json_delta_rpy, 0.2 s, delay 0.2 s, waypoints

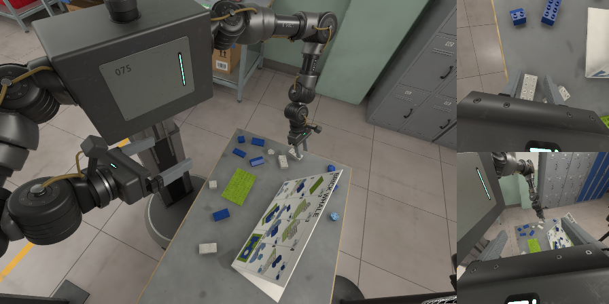R 337 -80 1329, -19 93 -31, 94 26 22, 110. L 352 508 859, 46 6 -89, 13 -99 0, 46. Base. Camera 620 -146 1715, -45 36 -82, 60 80 3

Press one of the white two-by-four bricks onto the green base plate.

{"right": {"position": {"x": 0.6, "y": 0.1, "z": -0.2}}, "left": {"position": {"x": -28.5, "y": -2.3, "z": -7.1}, "rotation": {"roll": 0.0, "pitch": 0.7, "yaw": 0.0}}, "base": {"forward": 0.0, "left": 0.0, "turn_left": -0.1}}
